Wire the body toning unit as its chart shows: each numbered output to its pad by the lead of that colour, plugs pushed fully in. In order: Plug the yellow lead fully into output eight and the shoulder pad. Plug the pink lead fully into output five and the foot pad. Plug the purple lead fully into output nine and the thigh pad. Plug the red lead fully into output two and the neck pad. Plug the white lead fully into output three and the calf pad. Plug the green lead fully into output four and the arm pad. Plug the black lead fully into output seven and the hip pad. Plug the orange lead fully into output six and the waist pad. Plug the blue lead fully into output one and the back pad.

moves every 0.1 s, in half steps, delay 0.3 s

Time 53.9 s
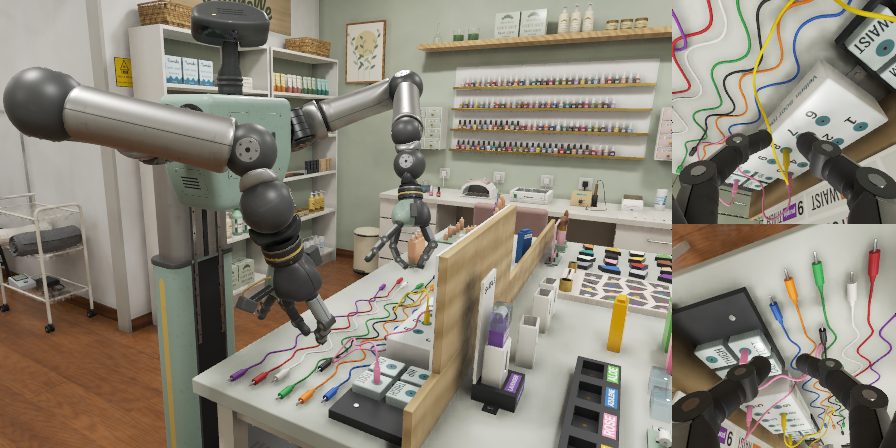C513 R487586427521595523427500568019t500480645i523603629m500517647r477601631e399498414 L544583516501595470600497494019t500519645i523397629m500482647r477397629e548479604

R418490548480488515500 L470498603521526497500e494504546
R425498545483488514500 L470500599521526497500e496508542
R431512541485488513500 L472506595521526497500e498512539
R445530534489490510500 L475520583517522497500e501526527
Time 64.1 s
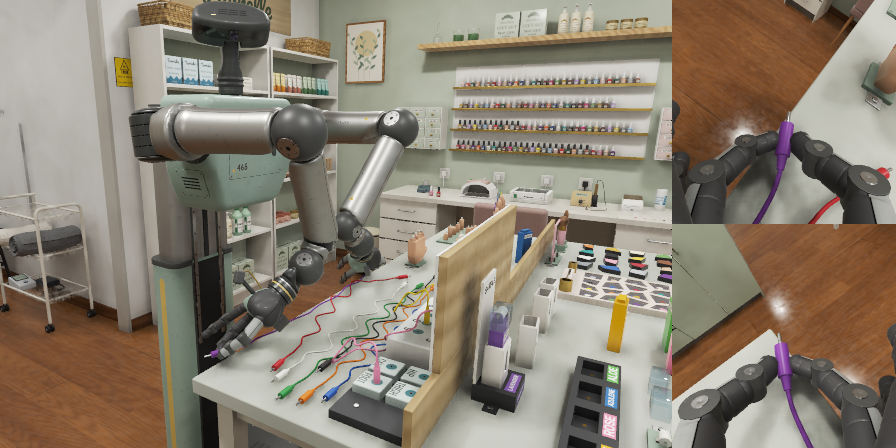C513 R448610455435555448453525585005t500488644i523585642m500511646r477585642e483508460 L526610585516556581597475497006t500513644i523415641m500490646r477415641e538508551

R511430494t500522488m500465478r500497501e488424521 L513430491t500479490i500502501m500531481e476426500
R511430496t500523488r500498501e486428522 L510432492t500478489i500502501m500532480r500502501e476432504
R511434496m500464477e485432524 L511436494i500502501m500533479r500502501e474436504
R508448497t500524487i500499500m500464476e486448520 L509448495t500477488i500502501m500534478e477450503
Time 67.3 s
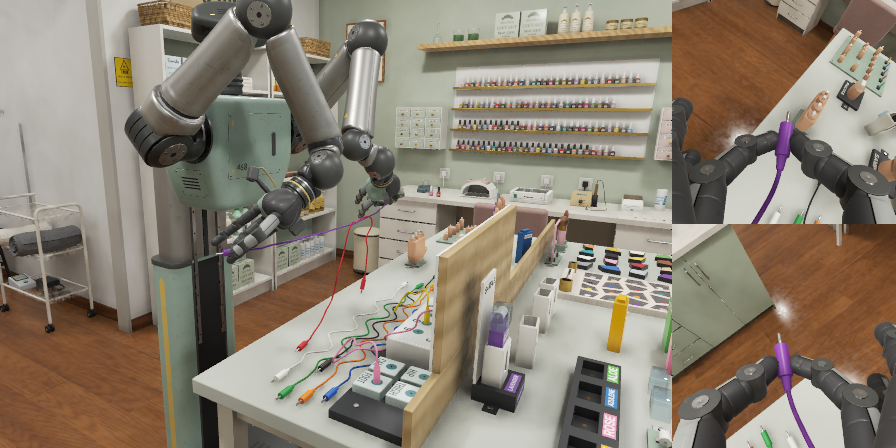C513 R456559449434555449454524585005t500488644i523577645m500511646r477578645e467455474 L536559579516555582597476498005t500512644i523422645m500490646r477422645e518455558

hold
R512496499501498498500 L511496501498500499500e510504507
R526492496504496495500 L527492499497502501500e520506514
R531492494507494494500 L533494495497504501500e518506513
R522494490510492493500 L522498490495504502500e510504507
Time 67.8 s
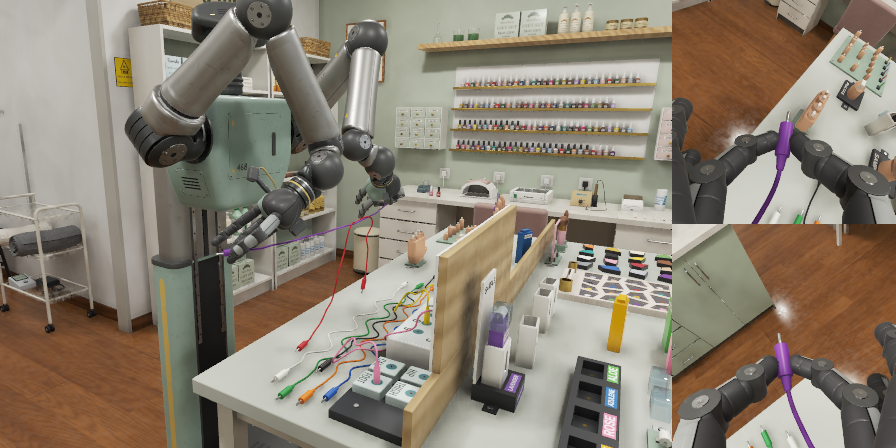C513 R457559449435556448453524585005t500488644i523577645m500511646r477578645e467455475 L537559579516556581597475498005t500512644i523422645m500490646r477422645e518455559

R487504485512488488500 L486506487495506502500e489494495
R448514483516486485500 L449516486493508501500e469486481
R431526484515486487500 L432526486493508501500e477496478
R432538484515486487500e451502429 L432538486493506501500
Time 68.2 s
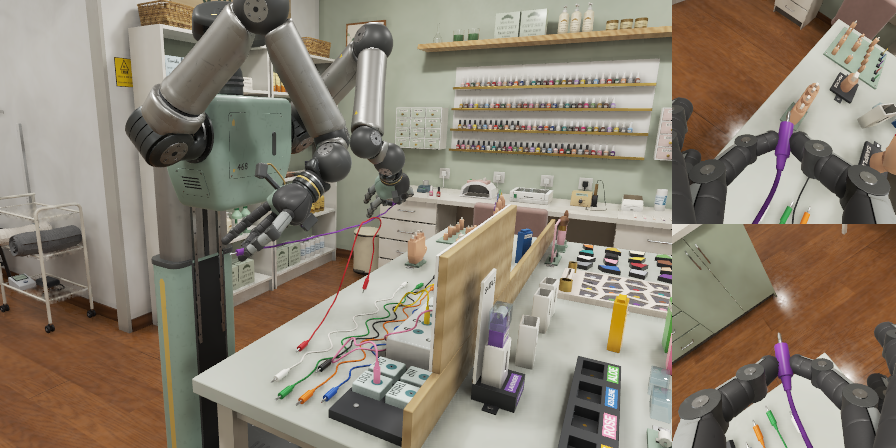C513 R462559447442563449449521584005t500488644i523577645m500511646r477578645e462451472 L541560577517559579597477496005t500512644i523422645m500490646r477422645e520455560

R446552488514488489500e464526420 L446554488494504504500
R458560490513490491500e477546417 L458564490494504504500
R463564490510492493500e484560416 L464568492
R462564491508494493500e487570422 L463566494497502503500
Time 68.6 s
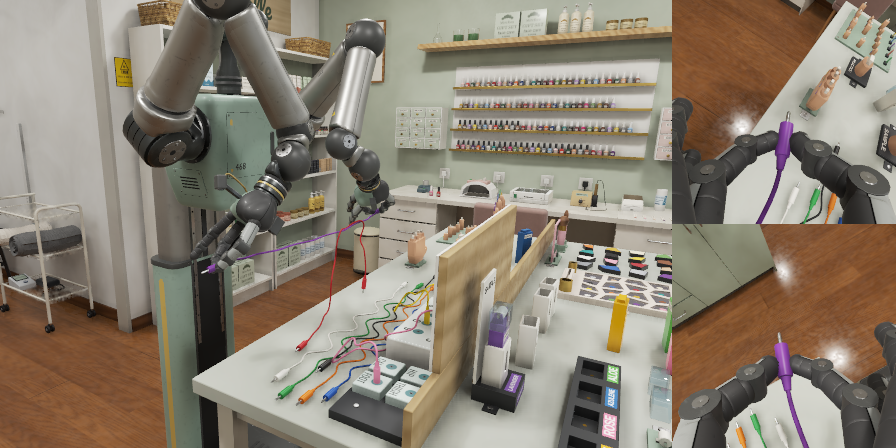C513 R447567443453574451443517580005t500488644i523577645m500511646r477578645e451451456 L527568574521563575597478491005t500512644i523422645m500490646r477422645e518457555

R463564494507494494500e492576430 L464564497495502502500
R469562497504496495500e500580443 L470562497
R477564498e506582452 L478564499e516566470
R482562496e510580463 L483564499e527578479
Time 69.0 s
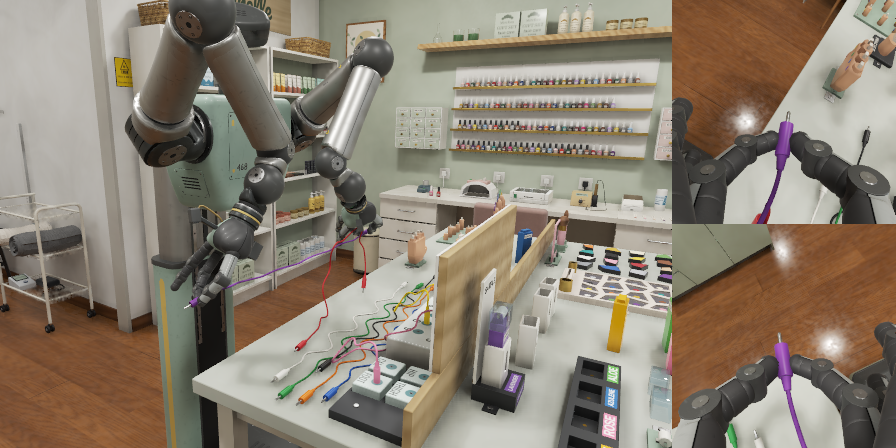C513 R441580441459579454440515578005t500488644i523577645m500511646r477578645e448461443 L521581572521565573597479490005t500512644i523422645m500490646r477422645e521466549

R486562496e510578469 L487564500e524576480
R486562498e510576474 L486562502
R483562499e505572476 L484562501
R480558500e500570480 L480560500e504566482
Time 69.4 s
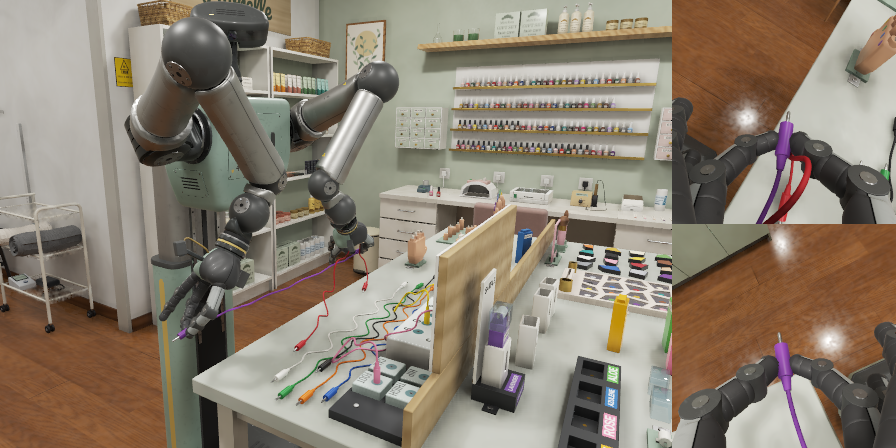C513 R436597440460580454439514578005t500488644i523577645m500511646r477578645e449483430 L516597571522565573597479490005t500512644i523422645m500490646r477422645e525485542

R475546506e498560486 L474548508e507560490
R467536514e500552491 L470536517
R465522519e499540493 L467522524
R463512523e498536495 L464514525
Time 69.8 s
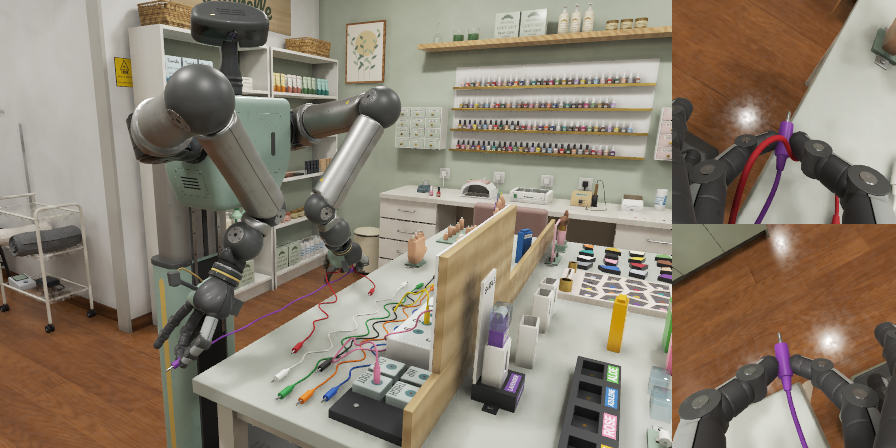C513 R431609440460580455439514578005t500488644i523577645m500511646r477578645e450498426 L512610571522565573597479490005t500512644i523422645m500490646r477422645e526499538

R463510523 L464510525
R468508521 L470508522
R483504514502500501500 L482504516
hold
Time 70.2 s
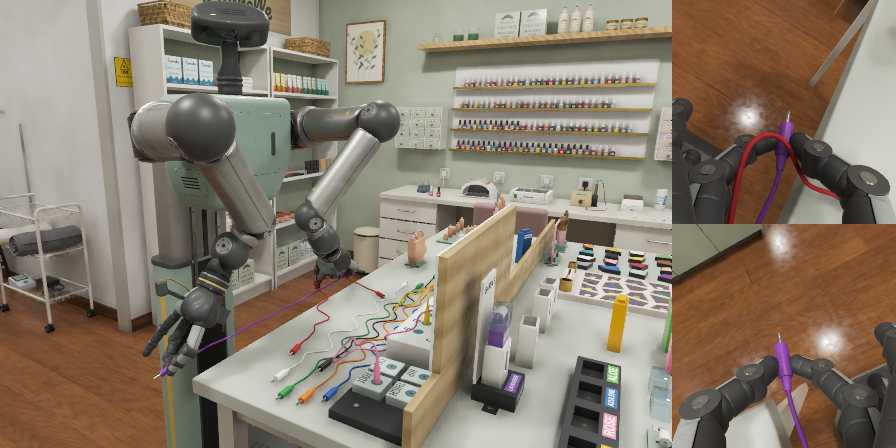C513 R424613444461580454439514578005t500488644i523577645m500511646r477578645e450507425 L504614576522565572597478490005t500512644i523422645m500490646r477422645e525505536

hold
hold
hold
hold
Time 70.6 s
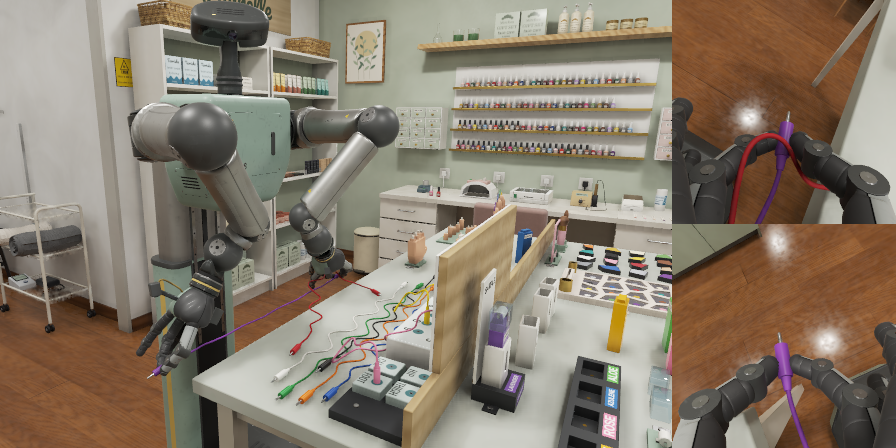C513 R422614445460580455439513578005t500488644i523577645m500511646r477578645e451508425 L502615577522565572597479489005t500512644i523422645m500490646r477422645e525506536

hold
L501500503
hold
hold
hold
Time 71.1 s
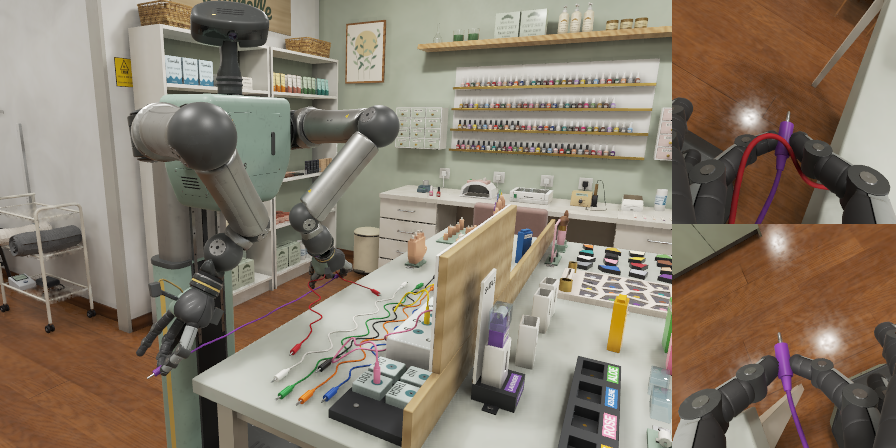C513 R422614445460580455439513578005t500488644i523577645m500511646r477578645e451508425 L502615577522565572597479490005t500512644i523422645m500490646r477422645e525506536

R503498517498500499500 L507500519
R511500534e550504534 L515500535
R520498549497500501500e573500553 L521500549499500502500
R524498553e575496563 L524502553
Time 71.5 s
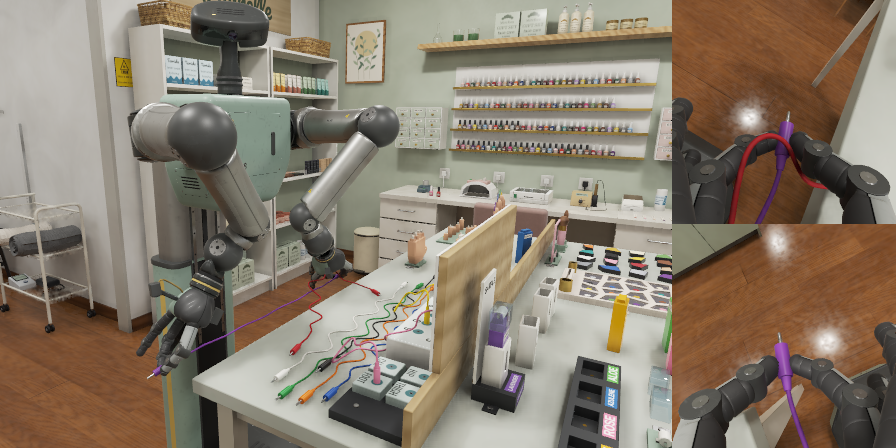C513 R422614446461580455439514578005t500488644i523577645m500511646r477578645e452509426 L503615578522565572597479489005t500512644i523422645m500490646r477422645e525506536

R522500554499502502500e569492565 L523502555e531506534
R520506553499502502500e565492569 L520504553e544520544
R514516551497504503500e560506571 L513514548497500501500e549540556
R509526548496506505500e547528561 L508526545e545556560
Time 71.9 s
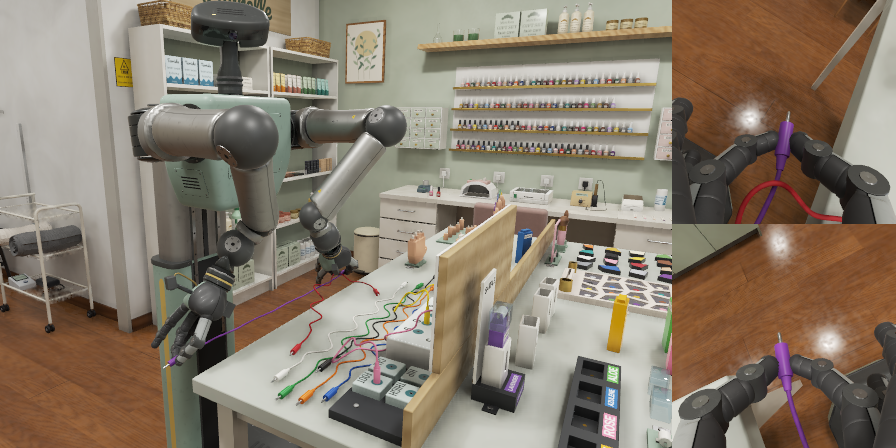C513 R427614457460579454439515578005t500488644i523578645m500511646r477578645e469508440 L508615589522566572597480490005t500512644i523422645m500490646r477422645e531507542

R502536543495506506500e533546548 L501536540497502501500e533564553
R495540535493508506500 L493540534497502501500e524560544
R484538530492508507500 L480536528497500503500e510556531
R476536529492508507500 L473532525497500503500e504550524
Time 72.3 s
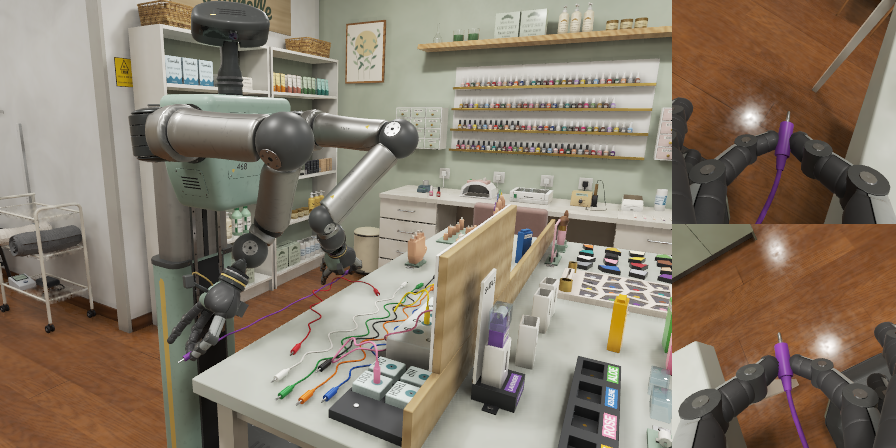C513 R429620467456576452441515579005t500488644i523577645m500511646r477578645e480514454 L510621598521567571598481489005t500512644i523422645m500490646r477422645e540518554

R471530524493506506500 L470526522e500546515
R473522516494506504500 L472520518497500501500e498536510
R482512510 L482512510497500501500e499518506
L494502504e500504504
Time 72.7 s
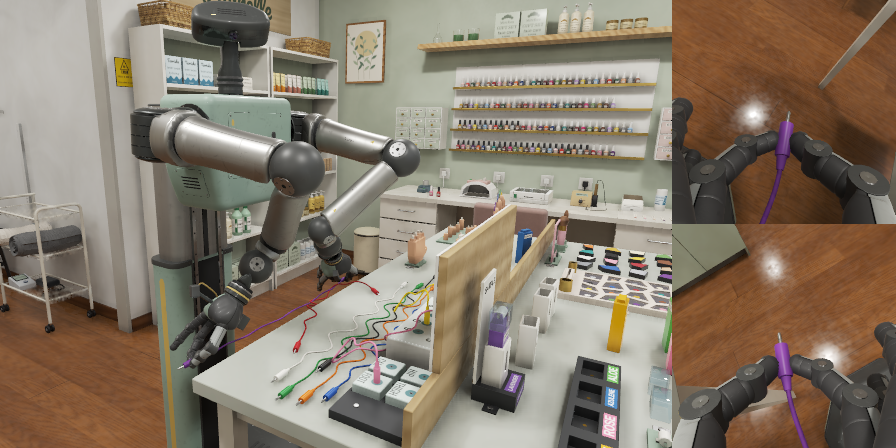C513 R425628473449571450444517581005t500488644i523577645m500511646r477578645e483526461 L505628604520569570598482489005t500512644i523422645m500490646r477422645e542529559

hold
hold
hold
hold
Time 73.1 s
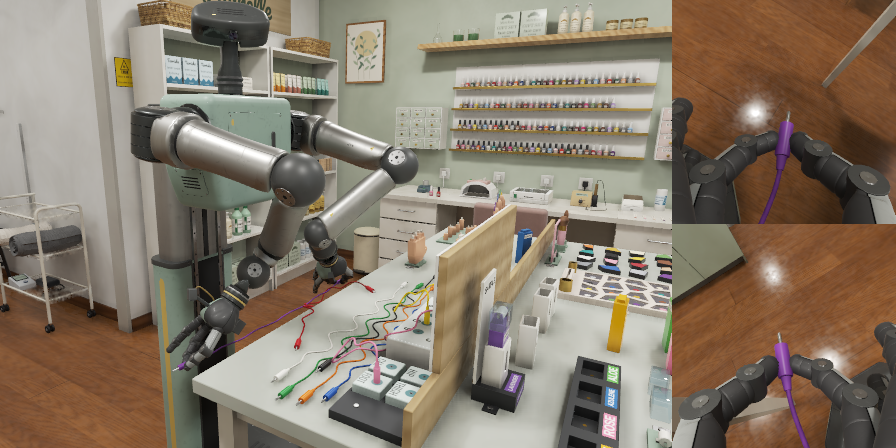C513 R423629474448570450446518582005t500488644i523577645m500511646r477578645e483529463 L503629605520570569598482489005t500512644i523422645m500490646r477422645e541532560

L498498499
hold
L498498499
hold
hold
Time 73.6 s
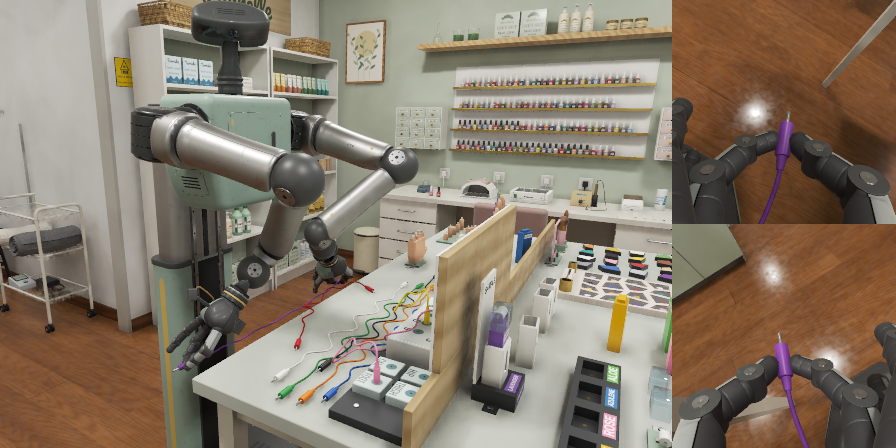C513 R423629474448570450446518582005t500488644i523577645m500511646r477578645e483529463 L503629605520570569598482489005t500512644i523422645m500490646r477422645e541532560

hold
hold
R502480496500502500500e505470498 L502480496500498500500e505472494
R508458493502506501500e511436496 L508456493500496500500e507442490
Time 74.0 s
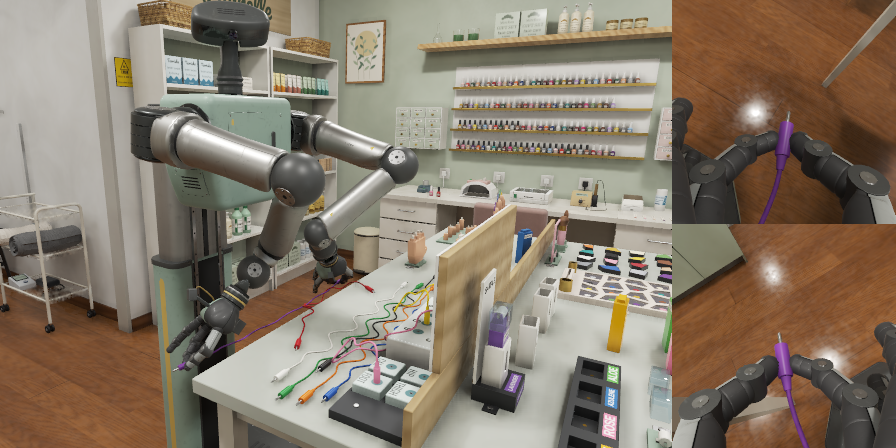C513 R423629474448570450446518582005t500488644i523577645m500511646r477578645e483529463 L503629605520570569598482489005t500512644i523422645m500490646r477422645e541532560

R509440489502508501500e502418481 L511438490499492502500e515422505
R510428487502510501500 L514428489499490502500e516406509
R514422484502510501500 L516424485501490503500e507392508
R515422482501508503500 L516422485501492503500e506394516
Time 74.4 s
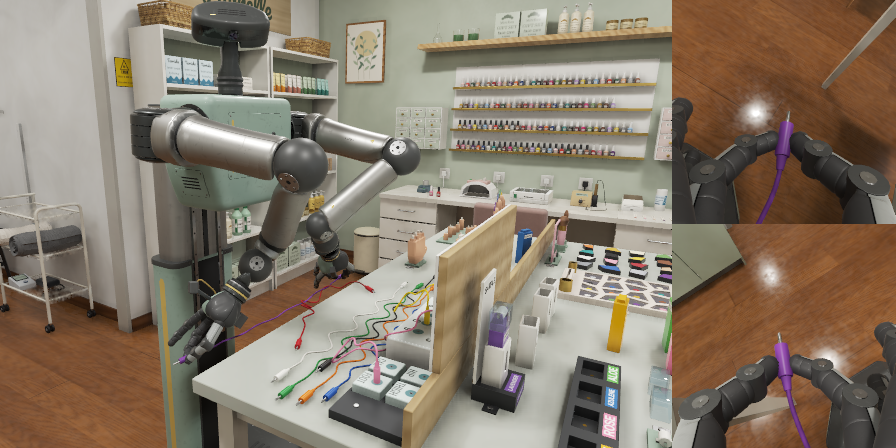C513 R425621472446570453449517584005t500488644i523577645m500511646r477578645e484518461 L505621603517570569598483493005t500512644i523422645m500490646r477422645e543521559

R515424482501508503500 L514422484501492503500
R516424483502508501500 L516424483502492501500
R516424483500508500500 L519424482500492500500
R515426481499508502500 L520424481500492500500
